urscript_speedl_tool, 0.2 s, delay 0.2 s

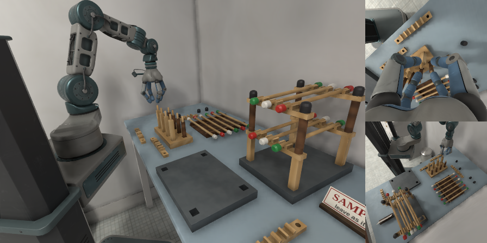R -172 239 962, -3 100 -1, 82 3 57, 38, tips 0 -29 158, 28 0 157, 0 28 157, -28 0 157. Base. Camera 431, -4 37 93, 100 10 0

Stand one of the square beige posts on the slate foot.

speedl(in_tool([-0.027, -0.002, 0.018, -0.02, 0.00, 0.22]), a=5)
rq_move(194)
set_thumb([0.000, 0.000, 0.000])
set_index([0.000, 0.000, 0.000])
set_middle([0.000, 0.000, 0.000])
set_ring([0.000, 0.000, 0.000])
set_base([0.000, 0.000, 0.00])
